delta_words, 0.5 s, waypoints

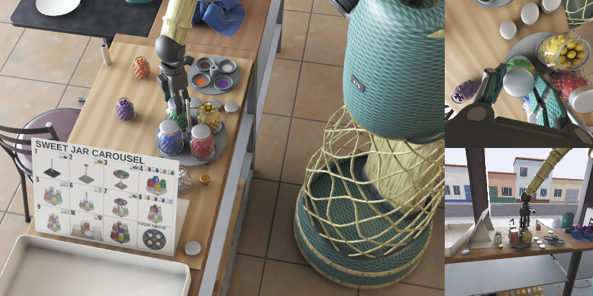R -180 1444 1265, 0 100 0, 54 0 -84, 54. Base. Camera 2388, -2 80 60, 100 3 0

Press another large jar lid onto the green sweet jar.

R up 8 tipaway 0 close 15 B501500500
